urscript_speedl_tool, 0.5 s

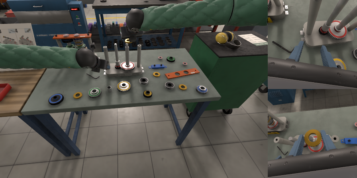R -30 342 736, -19 71 68, 96 0 27, 47. L -179 468 639, 18 71 68, 97 0 -25, 49. Base. Head -6 45. Camera 576, 0 72 69, 100 0 0

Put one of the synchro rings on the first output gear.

speedl(in_tool([0.008, -0.019, 0.005, 0.00, 0.00, 0.00]), a=5) # right
rq_move(169) # right
speedl(in_tool([-0.001, 0.000, 0.000, 0.00, 0.00, 0.00]), a=5) # left
rq_move(142) # left
set_base([0.000, 0.000, 0.000])
set_head([0.00, 0.00])
